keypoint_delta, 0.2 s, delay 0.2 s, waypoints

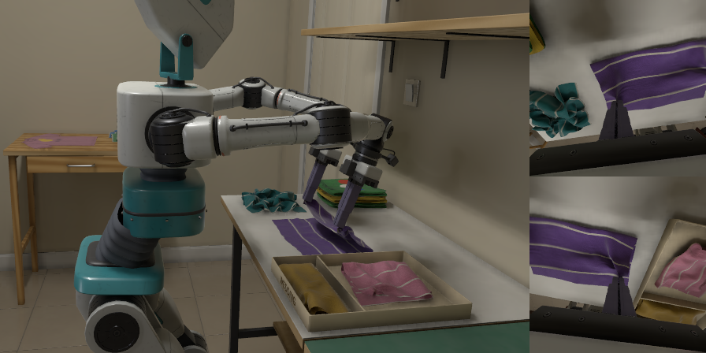R 213 426 1319, -31 95 -7, 29 2 -96, 1. L 149 427 1552, -31 95 -7, 23 0 -97, 2. Base. Camera 513, 1 23 97, 100 -5 0

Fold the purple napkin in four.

R476516492508501498506501507 L475515494506503505508503497 B500500500
